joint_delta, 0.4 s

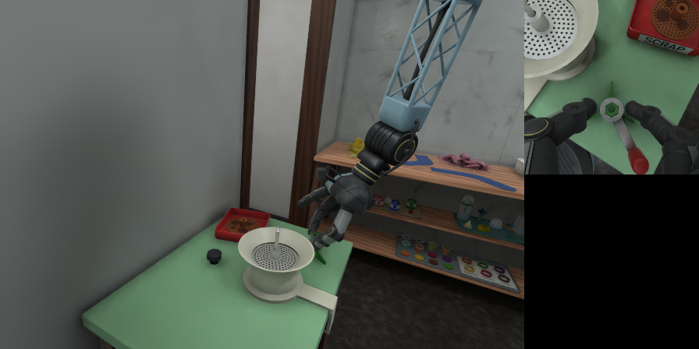R joints -8 33 -7 136 106 27 -63, 583 119 860, 29 38 -88, 80 -60 0, 37, tips 0 -32 176, 30 124 157, 0 29 178, -30 124 157. Torso joints 507. Base. Camera 220 613 1216, 73 -60 -33, -62 -78 6

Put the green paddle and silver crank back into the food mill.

R492526492498546513454485t500508500i500500500m500492500r500500500 B500500500
